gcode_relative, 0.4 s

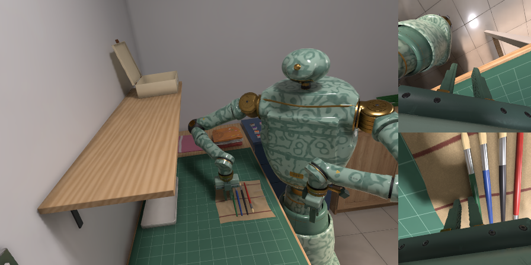R 310 -271 801, 0 0 -100, -58 81 0, 15. L 324 112 872, -1 0 -100, 100 -7 -1, 30. Base. Camera 1076 223 1606, -70 -56 -43, -57 81 -13

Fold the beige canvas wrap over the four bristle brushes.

T1 G91 G1 X-10.2 Y14.1 Z0.1
